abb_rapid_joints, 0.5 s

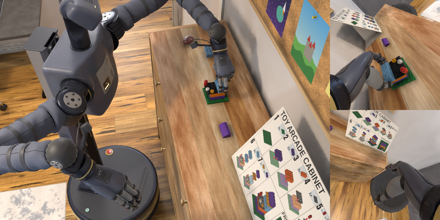R joints 60 119 -33 109 114 -75 2, 337 -510 276, 0 0 -100, 100 0 0, 96, tips 15 -12 123, 21 106 124, 4 106 125, -13 107 122, -28 104 102. L joints 104 51 -109 99 112 -45 -29, 553 163 65, 6 1 -100, -39 92 -2, 59, tips 13 -10 124, 23 -83 125, 6 -84 125, -10 -43 56, -22 -42 51. Torso joints 706. Base. Camera 606 -929 1187, -17 62 -77, 97 22 -4
T_ROB_R: MoveAbsJ [59.8,119.2,-33.0,109.5,113.5,-75.1,2.3], vmax, fine, tool0;
T_ROB_R: g_MoveTo 96.0;
T_ROB_R: Set_thumb [14.9,-12.0,123.1];
T_ROB_R: Set_index [21.1,105.6,124.2];
T_ROB_R: Set_middle [3.9,106.3,125.3];
T_ROB_R: Set_ring [-12.6,106.7,121.6];
T_ROB_R: Set_little [-28.2,104.4,102.2];
T_ROB_L: MoveAbsJ [104.3,51.1,-109.1,99.1,112.3,-45.0,-29.3], vmax, fine, tool0;
T_ROB_L: g_MoveTo 58.8;
T_ROB_L: Set_thumb [13.4,-9.6,124.1];
T_ROB_L: Set_index [23.5,-83.2,125.1];
T_ROB_L: Set_middle [6.2,-83.6,124.5];
T_ROB_L: Set_ring [-9.8,-42.9,55.9];
T_ROB_L: Set_little [-21.8,-41.5,50.8];
Set_torso [706.4];
Set_base [0.0,0.0,0.0];

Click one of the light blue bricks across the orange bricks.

T_ROB_R: MoveAbsJ [59.8,119.3,-32.9,109.6,113.6,-75.1,2.5], vmax, fine, tool0;
T_ROB_L: MoveAbsJ [106.3,54.9,-106.6,99.7,114.7,-50.4,-31.3], vmax, fine, tool0;
T_ROB_L: g_MoveTo 75.5;
T_ROB_L: Set_thumb [14.1,-1.2,123.6];
T_ROB_L: Set_index [23.5,-90.4,125.0];
T_ROB_L: Set_middle [6.2,-91.7,125.0];
T_ROB_L: Set_ring [-9.8,-41.4,59.9];
T_ROB_L: Set_little [-21.8,-40.5,54.3];
